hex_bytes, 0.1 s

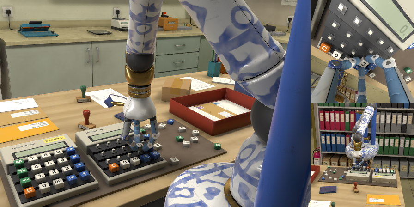R -21 418 756, 3 100 0, 75 -3 66, 18, tips 0 -15 145, 17 8 146, -16 8 146. Base. Camera 487, 2 36 93, 100 -6 0

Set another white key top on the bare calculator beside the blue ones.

7FD7F9826800800800FB680080080080E802805800800800800800800
